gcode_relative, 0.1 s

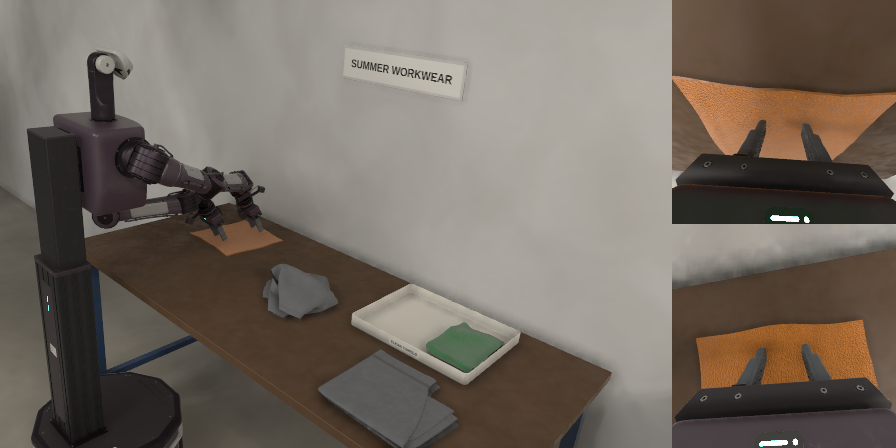R 702 25 831, 43 -4 -90, -8 -100 0, 50. L 527 42 831, 44 -3 -90, 8 100 0, 50. Base. Camera -769 -1724 1757, 70 62 -36, 68 -73 8

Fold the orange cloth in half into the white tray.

T2 G91 G1 X-0.2 Y-0.9 Z-1.2
